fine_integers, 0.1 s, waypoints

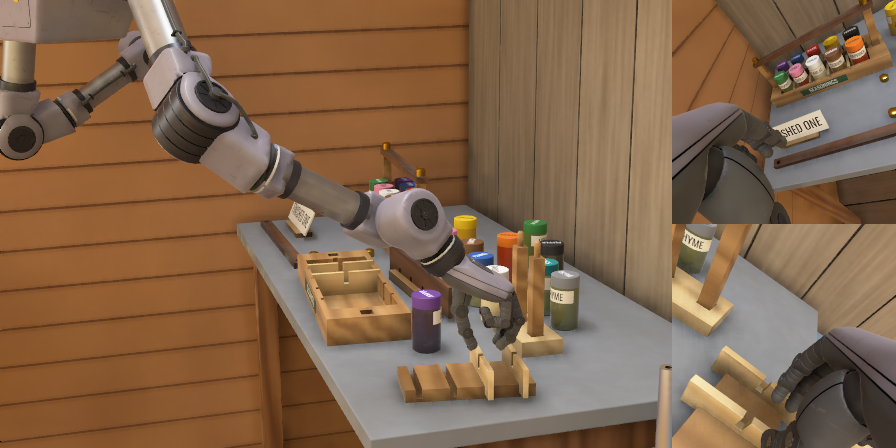R 344 -656 80, 4 -1 -100, 87 -49 4, 24, tips 15 27 124, 22 66 125, 5 66 125, -11 40 66, -27 38 60. L 385 300 266, 0 0 -100, -100 0 0, 96, tips 15 12 123, 26 -105 124, 5 -106 125, -16 -106 122, -40 -102 103. Base. Camera -602 -1616 588, 56 79 -24, 81 -59 -3
34427,-65571,8047,26864,15710,420,2389,1497,2727,12438,2217,6610,12540,500,6623,12506,-1130,3988,6560,-2705,3765,5960,38516,30008,26643,-22204,22200,-17,9600,1502,1201,12308,2592,-10543,12444,500,-10619,12530,-1612,-10633,12168,-3972,-10203,10318,0,0,0

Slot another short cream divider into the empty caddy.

34373,-65915,7826,26879,15581,360,2393,1507,2646,12438,2257,6680,12552,500,6618,12509,-1162,3992,6497,-2732,3759,5969,38471,30014,26668,-22210,22201,-7,9600,1500,1194,12310,2592,-10540,12445,500,-10616,12531,-1612,-10633,12168,-3972,-10201,10319,4,31,3
